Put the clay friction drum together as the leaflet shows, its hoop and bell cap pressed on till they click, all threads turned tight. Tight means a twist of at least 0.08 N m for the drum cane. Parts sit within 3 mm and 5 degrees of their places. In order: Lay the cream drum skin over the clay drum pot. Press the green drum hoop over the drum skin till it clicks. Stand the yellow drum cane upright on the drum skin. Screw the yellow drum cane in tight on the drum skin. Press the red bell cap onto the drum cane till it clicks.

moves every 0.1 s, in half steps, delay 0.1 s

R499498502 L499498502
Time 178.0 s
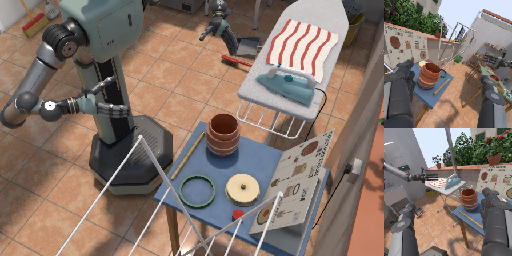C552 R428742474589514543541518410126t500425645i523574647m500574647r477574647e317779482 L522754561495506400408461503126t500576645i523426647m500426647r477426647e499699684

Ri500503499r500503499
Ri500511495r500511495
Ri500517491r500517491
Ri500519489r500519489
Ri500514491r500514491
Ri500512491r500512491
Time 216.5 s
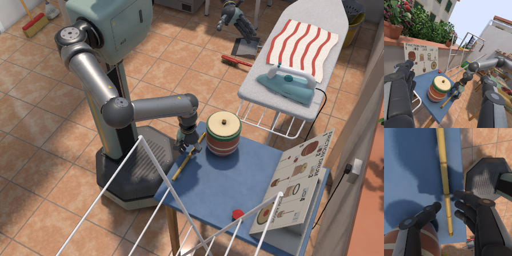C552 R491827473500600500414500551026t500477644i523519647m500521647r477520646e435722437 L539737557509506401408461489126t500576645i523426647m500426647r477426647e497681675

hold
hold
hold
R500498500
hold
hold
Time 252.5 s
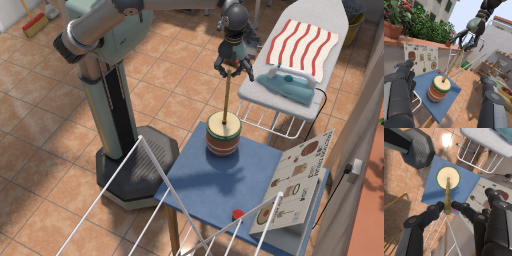C552 R528726486500600500598500522012t500484644i523578645m500514645r477578645e447653492 L539737557509506401408461489126t500576645i523426647m500426647r477426647e498681675

R494498500501386499500t500497499m500502500
R496500499503384500500t500498500i500508496m500501500r500508496
R496500499503384500500t500498501i500515491m500501501r500514492
R497500500501386499500i500516490m500502501r500515491e502498507
R497498500501386499500i500515490r500513491e507504501
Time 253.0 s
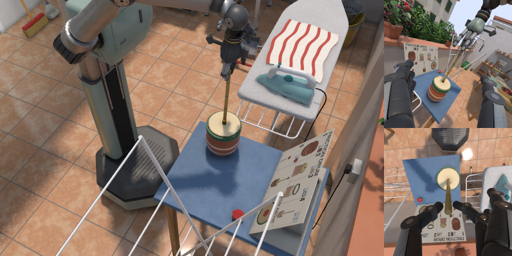C552 R528726486500600500536500593018t500481644i523584642m500517646r477584643e443649495 L538737557509506401408461489126t500576645i523426647m500426647r477426647e498682675

R497498500501386499500i500512492r500512491e507504501
R496498499501386499500t500499500i500508494r500510493e506504503
R496500499500384500500i500505496e506504503
R496500499501382501500e506504503
R497498500503382500500r500501499e504502504
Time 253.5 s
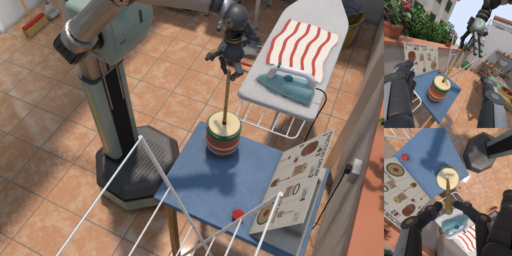C552 R528726486500600500435500576021t500480645i523601630m500518646r477601630e443649494 L539737557509506401408461489126t500576645i523426647m500426647r477426647e498681675

R496498499501386499500e503504503
R494498500501386499500e504504501
R496498502503384500500e506502503
R497498500503384500500e506502503
R496500499501386499500e506504503
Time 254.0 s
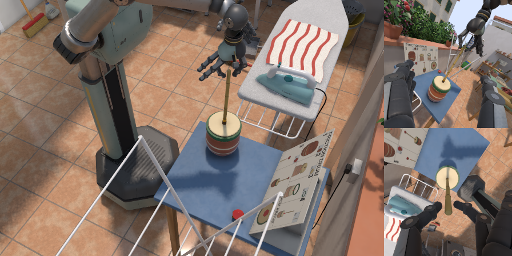C552 R528726486500600500403500476022t500479645i523603629m500518646r477602630e443649495 L538737557509506401408461489126t500576645i523426647m500426647r477426647e498681675

R496500499501384499500e504504501
R496498499501384499500e504502504
R496498499501388499500e506504503
R496498502501406499500e507506501
R497498500500424500500e508506500
